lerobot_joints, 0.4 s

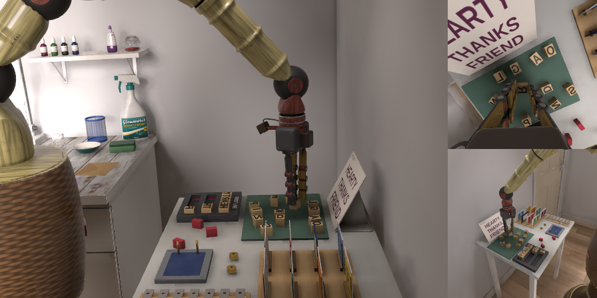R joints 9 41 26 71 0 41 39, 707 -102 64, 0 0 -100, -74 -67 0, 26. Torso joints 238. Base. Camera 178 -1300 550, 27 92 -27, 95 -30 -6
{"j1.pos": 8.7, "j2.pos": 41.2, "j3.pos": 26.0, "j4.pos": 70.9, "j5.pos": 0.2, "j6.pos": 41.3, "j7.pos": 38.9, "grip.pos": 19, "t1.pos": 238.1, "forward.pos": 0.0, "left.pos": 0.0, "turn_left.pos": 0.0}

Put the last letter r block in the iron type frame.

{"j1.pos": 6.3, "j2.pos": 30.8, "j3.pos": 30.3, "j4.pos": 81.9, "j5.pos": -0.3, "j6.pos": 35.8, "j7.pos": 12.4, "grip.pos": 18, "t1.pos": 238.0, "forward.pos": 0.1, "left.pos": 0.1, "turn_left.pos": 0.0}
